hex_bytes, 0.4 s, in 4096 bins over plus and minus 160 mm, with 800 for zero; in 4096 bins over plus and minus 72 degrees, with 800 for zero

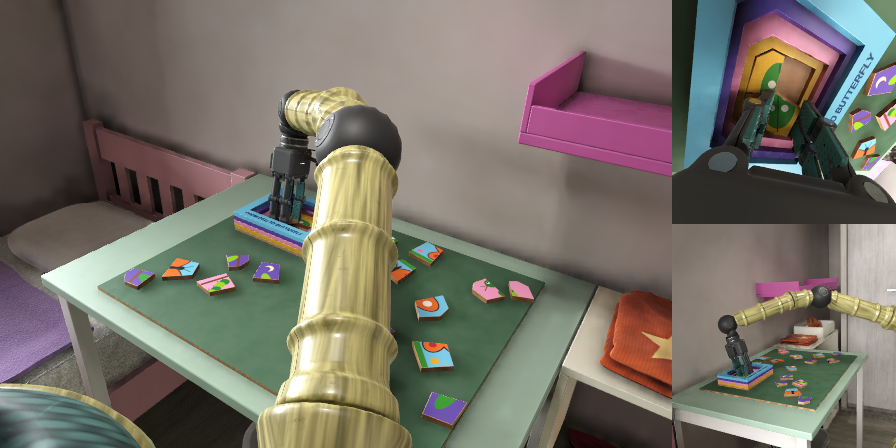R -103 567 1072, -12 96 -26, -49 -28 -82, 35. Camera 619, 1 49 87, 100 -2 0

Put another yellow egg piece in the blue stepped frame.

80E81380B86C7CA7F3B7D
